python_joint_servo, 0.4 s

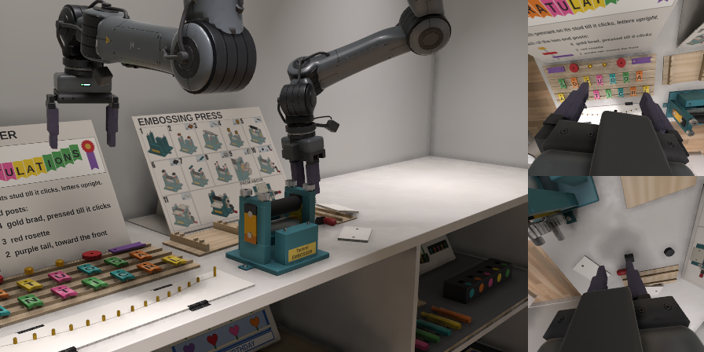R joints 9 38 -48 93 -68 -59 26, 275 -245 106, -4 -12 -99, 100 -7 -4, 36. L joints -9 0 1 112 -2 -97 -15, 400 246 253, 10 0 -99, -29 -96 -3, 94. Torso joints 785. Base. Camera -635 790 413, 70 -69 -20, -70 -71 1
right.servo_j([0.149, 0.658, -0.840, 1.627, -1.181, -1.031, 0.461])
right.gripper.move(0.036)
left.servo_j([-0.152, -0.006, 0.010, 1.954, -0.042, -1.698, -0.264])
left.gripper.move(0.094)
torso.move(0.785)
base.move(0.000, 0.000, 0.000)

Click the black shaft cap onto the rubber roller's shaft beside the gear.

right.servo_j([0.437, 0.431, -0.975, 1.099, -1.095, -1.204, 0.297])
left.servo_j([-0.152, -0.007, 0.012, 1.954, -0.042, -1.699, -0.266])
